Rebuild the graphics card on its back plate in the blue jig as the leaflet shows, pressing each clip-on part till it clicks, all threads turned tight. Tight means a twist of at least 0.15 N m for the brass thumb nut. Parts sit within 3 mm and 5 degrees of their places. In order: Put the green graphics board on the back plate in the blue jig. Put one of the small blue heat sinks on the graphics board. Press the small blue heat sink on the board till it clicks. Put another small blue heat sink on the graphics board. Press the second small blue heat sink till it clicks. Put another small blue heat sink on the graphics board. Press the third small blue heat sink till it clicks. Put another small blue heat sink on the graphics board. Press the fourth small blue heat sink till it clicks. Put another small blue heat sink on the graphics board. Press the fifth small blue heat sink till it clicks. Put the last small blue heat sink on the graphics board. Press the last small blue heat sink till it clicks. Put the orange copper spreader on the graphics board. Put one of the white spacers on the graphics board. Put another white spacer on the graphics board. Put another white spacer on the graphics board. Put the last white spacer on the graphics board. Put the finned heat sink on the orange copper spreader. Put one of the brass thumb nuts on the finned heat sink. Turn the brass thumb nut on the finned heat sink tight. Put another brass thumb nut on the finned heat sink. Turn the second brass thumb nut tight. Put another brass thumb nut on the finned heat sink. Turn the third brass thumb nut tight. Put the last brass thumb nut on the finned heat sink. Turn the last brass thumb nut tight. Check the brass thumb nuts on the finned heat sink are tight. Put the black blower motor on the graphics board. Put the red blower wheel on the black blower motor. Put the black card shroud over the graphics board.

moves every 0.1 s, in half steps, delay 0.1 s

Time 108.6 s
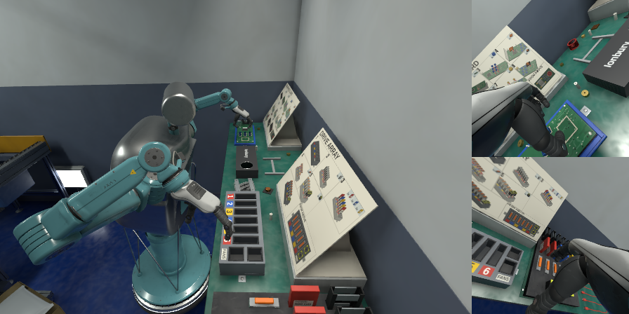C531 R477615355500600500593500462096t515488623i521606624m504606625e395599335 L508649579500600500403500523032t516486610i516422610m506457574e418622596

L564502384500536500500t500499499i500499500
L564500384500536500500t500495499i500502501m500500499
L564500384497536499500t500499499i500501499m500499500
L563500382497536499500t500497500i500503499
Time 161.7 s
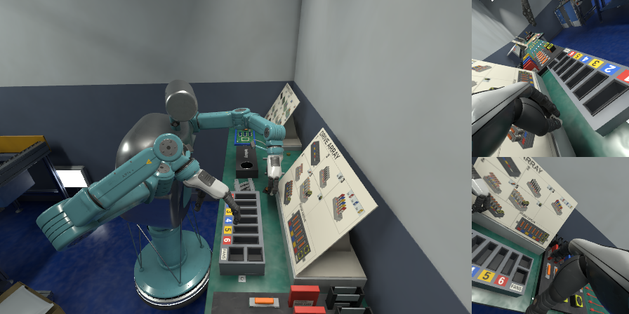C531 R485615376500600500595500469096t515488623i521606624m504606625e404599350 L530649443500600500495500600003t515464625i524447626m507444625e500609530

B494554542
B495549538
B496540530
B497526520
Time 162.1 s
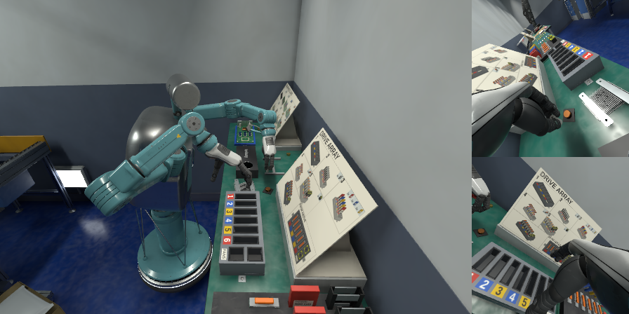C531 R491615406500600500598500480096t515488623i521606624m504606625e413599369 L530648477500600499485501599003t515464625i524447626m507444625e491609557

B498510508
hold
hold
hold
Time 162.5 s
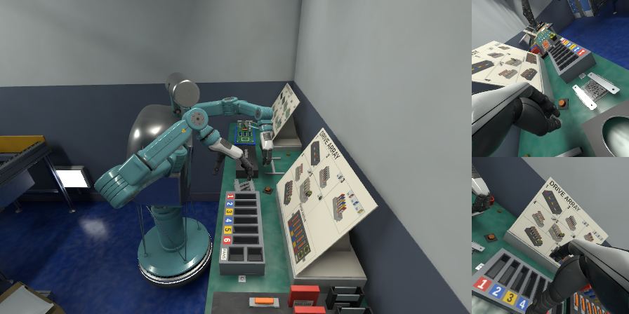C531 R492615412500600500598500482096t515488623i521606624m504606625e416599376 L529649484500600500482500598003t515464625i524447626m507444625e487609567

hold
hold
hold
L496500518500494500500
L490500541500488500500
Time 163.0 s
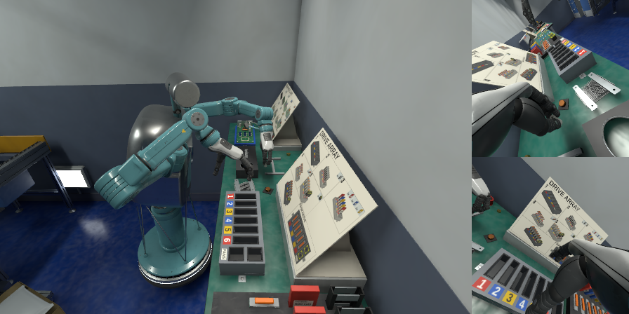C531 R492615412500600500598500482096t515488623i521606624m504606625e416599376 L529649484500600500482500598003t515464625i524447626m507444625e487609568

L485500571500480500500
L480500592500474500500
L478500606500470500500e468480613
L476500611501468502500e459478611
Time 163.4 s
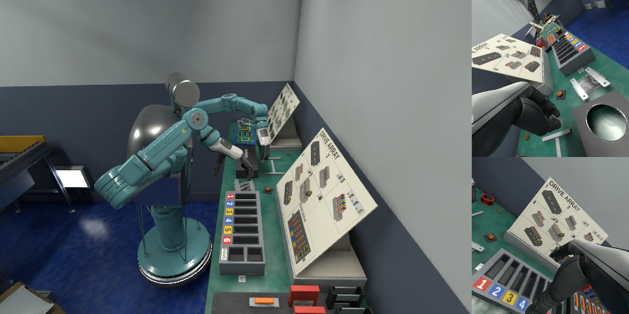C531 R492615412500600500598500482096t515488623i521606624m504606625e416599376 L526649497500600500469500595003t515464625i524447626m507444625e485608583

L475498612501466502500e450482607
L475500612501466502500e445488598
L475500612500466500500e438492593
L475502612501466502500e432494587
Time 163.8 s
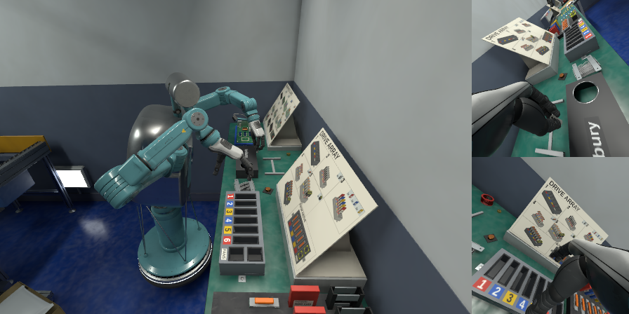C531 R492615412500600500598500482096t515488623i521606624m504606625e416599376 L521648520501600500447501585003t515464625i524447626m507444625e475604605

L475498612501468502500
L475500612501468502500
L475500612501466502500
L475500612501466502500
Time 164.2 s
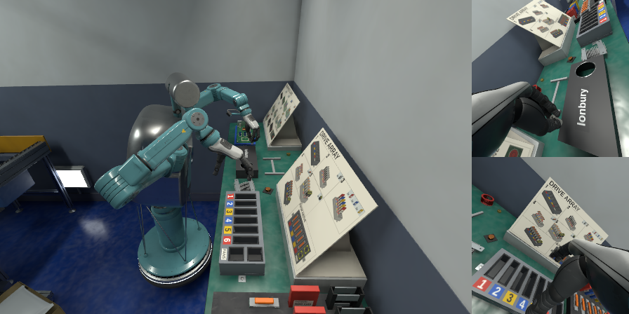C531 R492615412500600500598500482096t515488623i521606624m504606625e416599376 L516649544501600499429501570003t515464625i524447626m507444625e460604623

L476498611501468502500e413508554
L477500613501468502500e411508546
L476500614501466502500
L475500612502466499500
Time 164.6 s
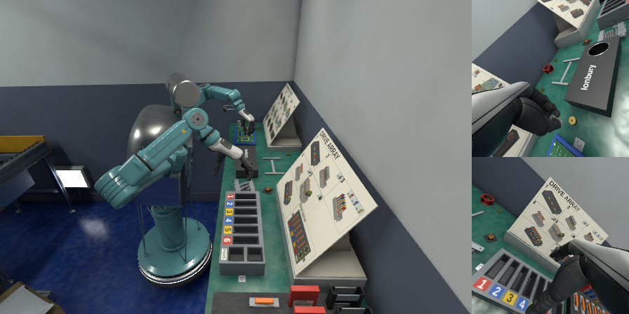C531 R492615412500600500598500482096t515488623i521606624m504606625e416599376 L511648568500600499414500551003t515464625i524447626m507444625e442607635

L475502612502466499500
L475500612501468502500
L475500612501468502500
L476500611501468502500
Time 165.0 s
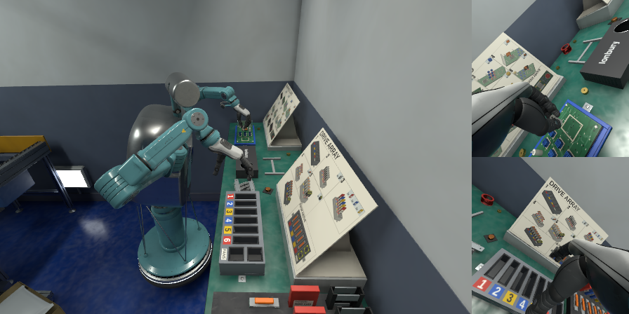C531 R492615412500600500598500482096t515488623i521606624m504606625e416599376 L505649591500600499404500528003t515464625i524447626m507444625e424611640

L480500600501470502500
L482504586501474502500
L486514557502482499500
L493524531502490499500
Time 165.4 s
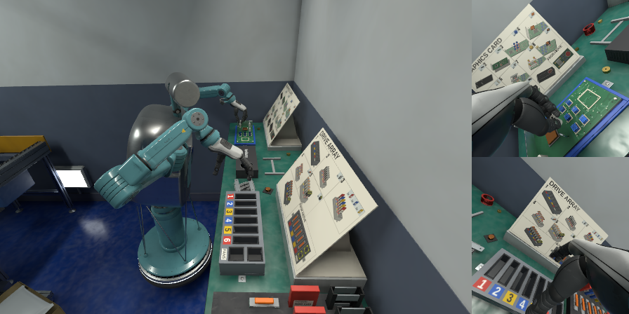C531 R492615412500600500598500482096t515488623i521606624m504606625e416599376 L501649612500600499400500507003t515464625i524447626m507444625e411615642

L499520512
hold
hold
hold
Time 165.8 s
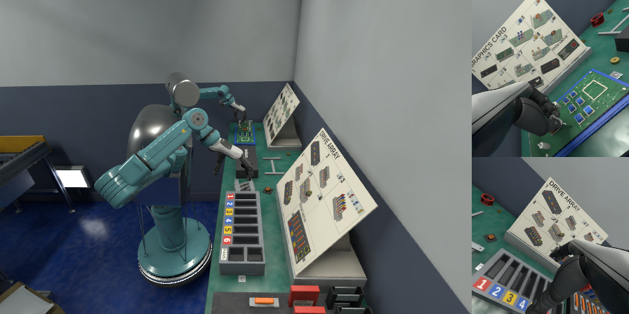C531 R492615412500600500598500482096t515488623i521606624m504606625e416599376 L500652616500600500400500503003t515464625i524447626m507444625e408616641

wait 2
L500500496
hold
L501500497
hold
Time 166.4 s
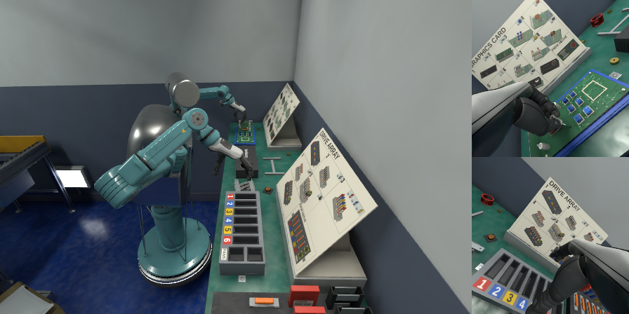C531 R492615412500600500598500482096t515488623i521606624m504606625e416599376 L500652616500600500400500503003t515464625i524447626m507444625e409616641

hold
L499504503496500497500t502493498i500503499m499503499
L499506503495500494500
L499510503495500494500
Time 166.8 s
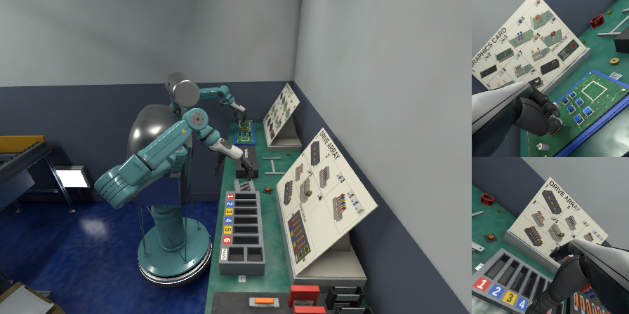C531 R492615412500600500598500482096t515488623i521606624m504606625e416599376 L500653616502600498400502503003t516463624i525447626m506444625e407616641

L498512501495500496500
L500512500
L500510500499500498500
L500506500
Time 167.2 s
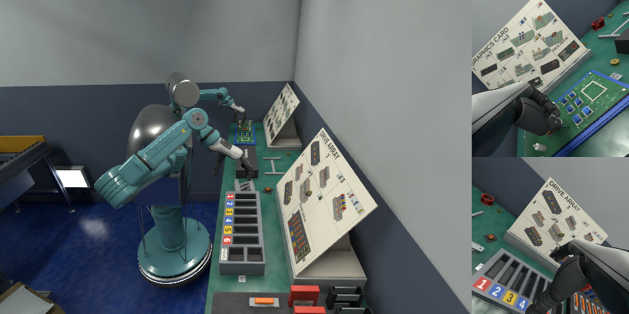C531 R492615412500600500598500482096t515488623i521606624m504606625e416599376 L500655616504600496400504503002t517462624i525447626m506444625e406617641

hold
L500500500t499495499
hold
hold
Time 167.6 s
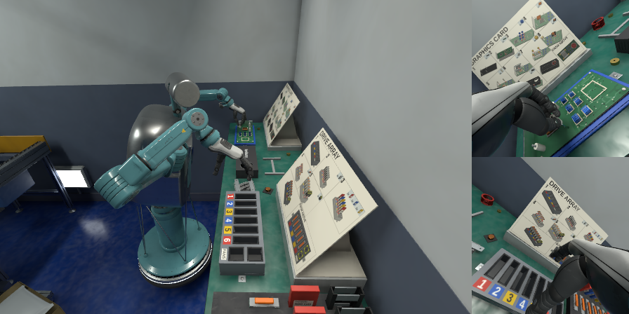C531 R492615412500600500598500482096t515488623i521606624m504606625e416599376 L500656616504600496400504503002t516462625i525448626m506444625e405617641

L500510500
L500518500
L500530500
L500536500
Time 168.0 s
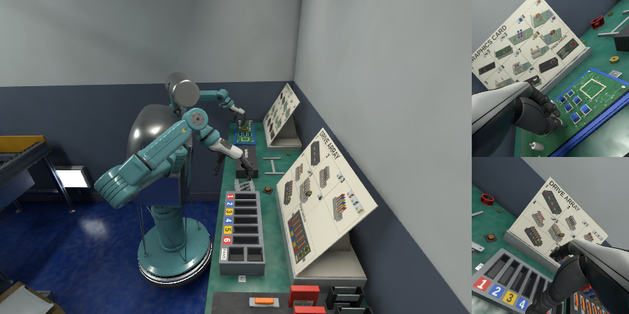C531 R492615412500600500598500482096t515488623i521606624m504606625e416599376 L500658616504600496400504503002t516462625i525448626m506444625e405617641

L500534500
L502526499
L502514499
hold
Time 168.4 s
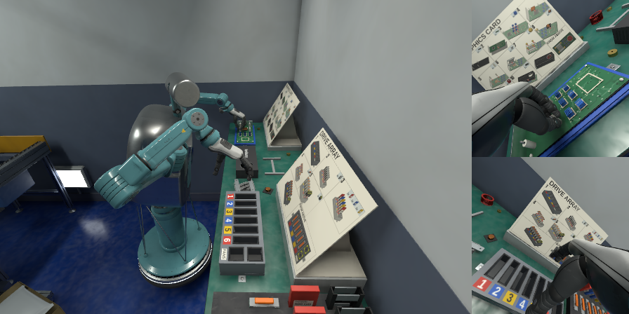C531 R492615412500600500598500482096t515488623i521606624m504606625e416599376 L500664616504600496400504503002t516463625i525448625m506444625e405618641

L500502500
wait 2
Lt499497499i499500500m500501500
L502498499t500501500i500501500m500501500
Li500499500m500499500
L501494502t500501500i500498500m500498500
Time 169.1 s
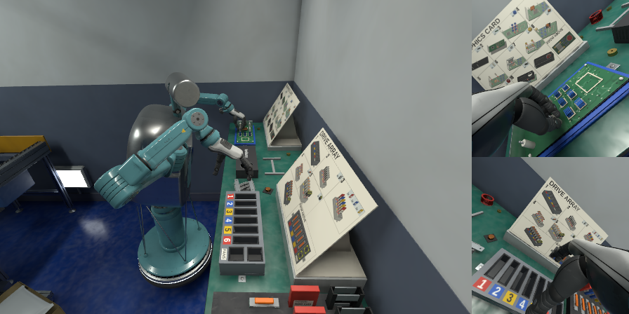C531 R492615412500600500598500482096t515488623i521606624m504606625e416599376 L500664616504600496400504503003t516464625i524448626m506444626e405618641

L500480500t500502500i500497500m500497500
L500464500t500503500i500496500m500496500
L500454496t500508499i502486500m500491499
L501456488500502500500t500512499i500484500m500487500
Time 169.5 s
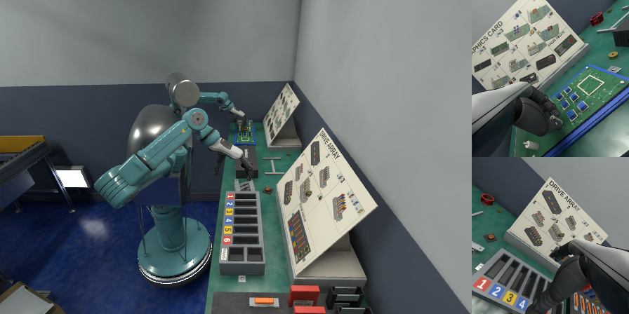C531 R492615412500600500598500482096t515488623i521606624m504606625e416599376 L500660616504600496400505503008t516466625i524446625m506441626e405618641

L501472468500508500500t500515499i500482500m500484500
L501488445501516502500t500517500i499483500m500482500
L502498418501524502500t500518500i499482500m501482500
L504500394501530502500t500516500i499484500m501484500
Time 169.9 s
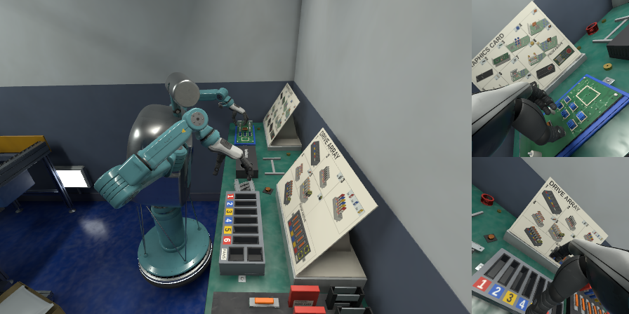C531 R492615412500600500598500482096t515488623i521606624m504606625e416599376 L500654610504600496400504509041t516481624i525426626m506424625e408617641

L505500378500534500500m500491500e563480499
L503500375500534500500m500496500e573474494
L502500373500536500500e582476489
L504502372501536502500e595476480
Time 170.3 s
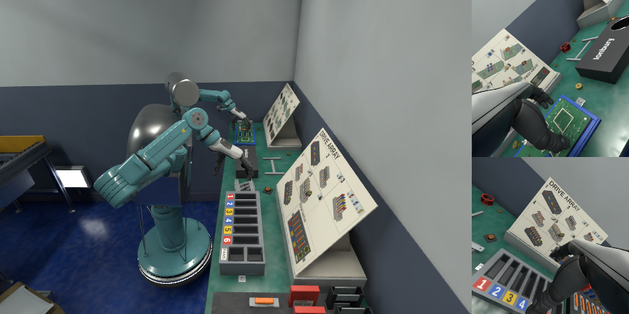C531 R492615412500600500598500482096t515488623i521606624m504606625e416598376 L501654586503600496405504531071t516496624i524410626m506410625e420613641

L504500372501536502500
L503498370500536500500
L503500370500536500500
L504502372500536500500e604476440
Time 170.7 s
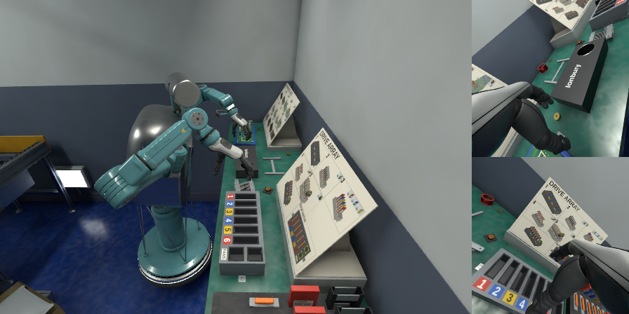C531 R492615412500600500598500482096t515488623i521606624m504606625e416599376 L501654555501600497418502557072t516497624i524410626m506410625e447607632

L504500372500536500500
L504498372500536500500
L504500372500536500500
L504500372500536500500e582494406
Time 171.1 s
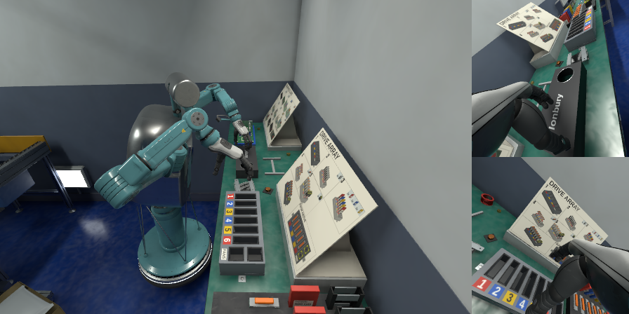C531 R492615412500600500598500482096t515488623i521606624m504606625e416599376 L502654532500600498433501575072t516497624i524410626m506410625e463604620

L502500373499536498500e572494400
L502500373499536498500e563496391
L504500372500534500500
L504500372500534500500
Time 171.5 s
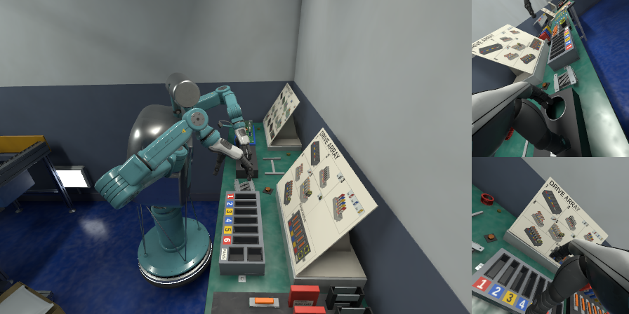C531 R492615412500600500598500482096t515488623i521606624m504606625e416599376 L502654505499600499455500589072t516497624i524410626m506410625e479603599

L503500375499536498500
L504500381499534498500
L504504399499528498500e514516396
L502510422499522498500
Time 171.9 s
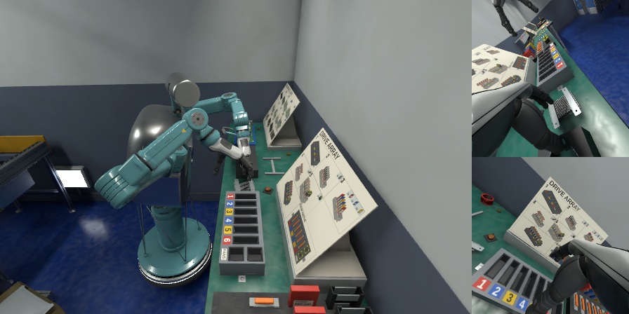C531 R492615412500600500598500482096t515488623i521606624m504606625e416599376 L503654479499600500479500598072t516497624i524410626m506410625e487607574

L503522453499514498500
L502530478
L503524494
L502510499
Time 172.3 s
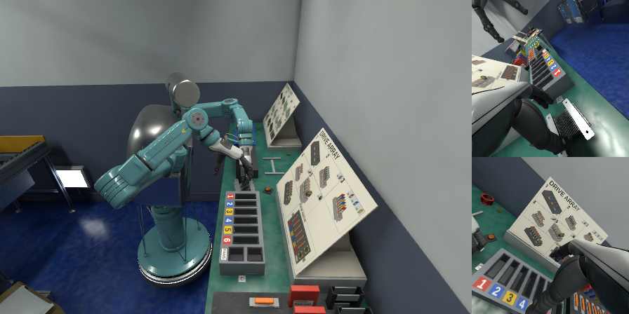C531 R492615412500600500598500482096t515488623i521606624m504606625e416599376 L503658468499600500490499599072t516497624i524410626m506410625e487611562

hold
hold
hold
L500512500
L500526500499502498500
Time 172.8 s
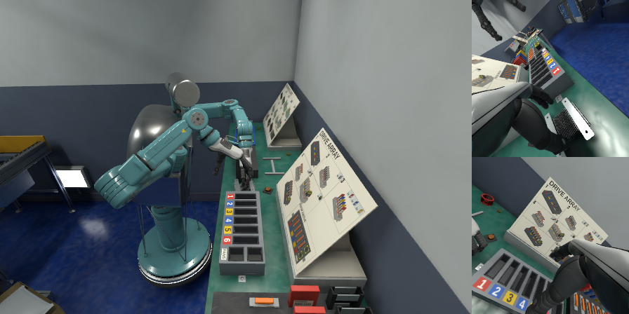C531 R492615412500600500598500482096t515488623i521606624m504606625e416599376 L503660467500600500490500599072t516497624i524410626m506410625e488611562

L500538500
L500540500
L500538500
L499532498
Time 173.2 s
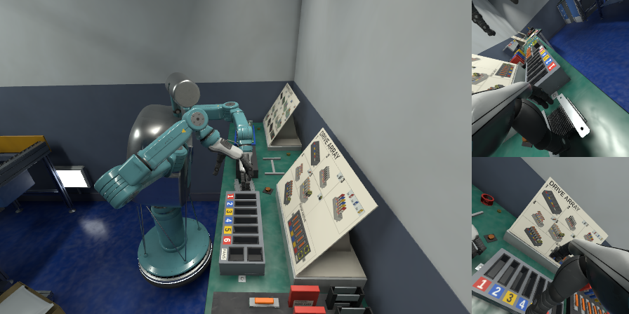C531 R492615412500600500598500482096t515488623i521606624m504606625e416599376 L503666467500600500490500600072t516497624i524410626m506410625e488615562

L500520500
L500508500
hold
hold
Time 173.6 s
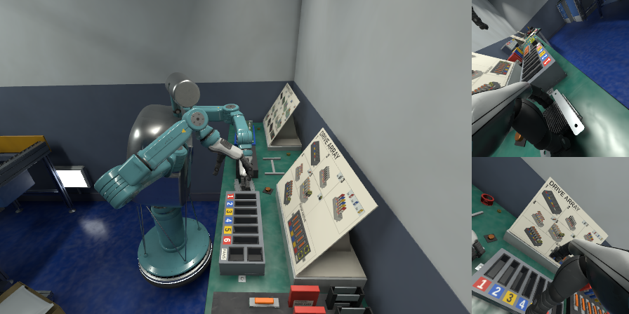C531 R492615412500600500598500482096t515488623i521606624m504606625e416599376 L503671467500600500490500600072t516497624i524410626m506410625e488618562

Lt500494500i500504500m500505500
hold
Lt500494500i500504500m500505500
Lt499495500i500504500m500505500
Lt499495500i500504500m500505500
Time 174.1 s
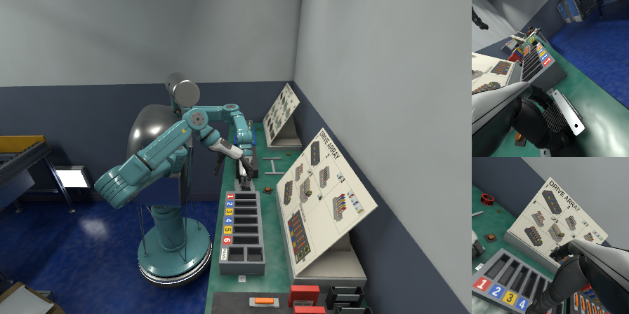C531 R492615412500600500598500482096t515488623i521606624m504606625e416599376 L503671467500600500490500600063t516492624i524414626m506414625e488618562

Lt500495500i500504500m500505500
Lt500496500i500504500m500502500
Lt500501500i500505500m500500499
Lt500492500i500504500m500505499
Lt501481498i499508499m500510498
Lt502472495i499512499m500513498
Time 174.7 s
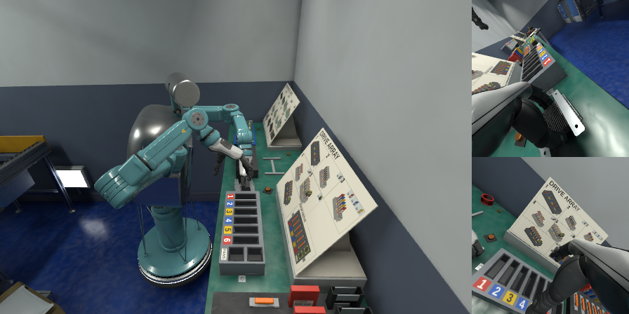C531 R492615412500600500598500482096t515488623i521606624m504606625e416599376 L503671467500600500490500600055t515488624i524419626m506418625e488618562

hold
Lt502472494i499513498m499514497
hold
L500490500i499514498
L500474500
L500450500
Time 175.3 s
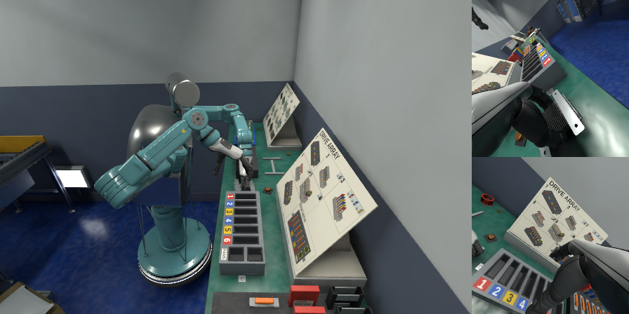C531 R492615412500600500598500482096t515488623i521606624m504606625e416599376 L503670467500600500490500600052t515486624i524419625m506419625e488618562

L501424502
L501418520
L502432548
L501458576501502502500
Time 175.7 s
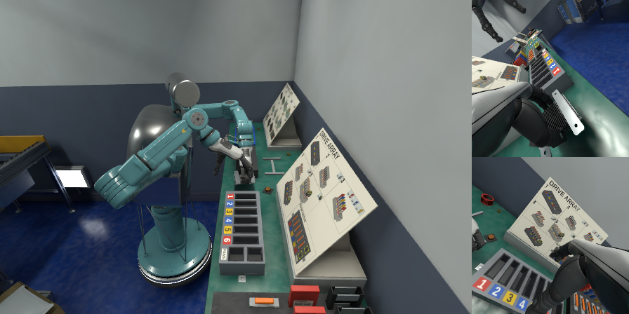C531 R492615412500600500598500482096t515488623i521606624m504606625e416599376 L504657469500600500490500600052t515486624i524419625m506419625e488611563

L503480593
L503494602500502500500e488502594
L502500605500504500500e482504595
L502500605e475508592
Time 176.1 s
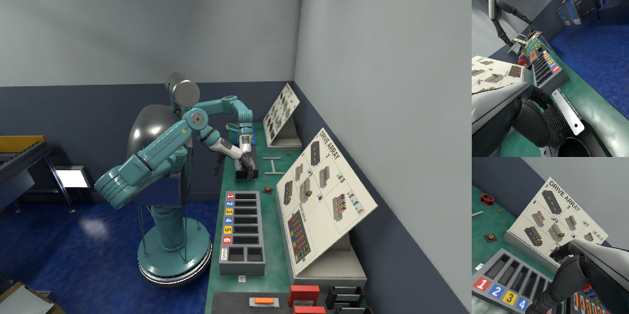C531 R492615412500600500598500482096t515488623i521606624m504606625e416599376 L504651487501600500491501600052t515486624i524419625m506419625e486610580

L502500605e469512588
L503500606503502501500e464514586
L503500606e461514581
L505502605501504502500e456514577
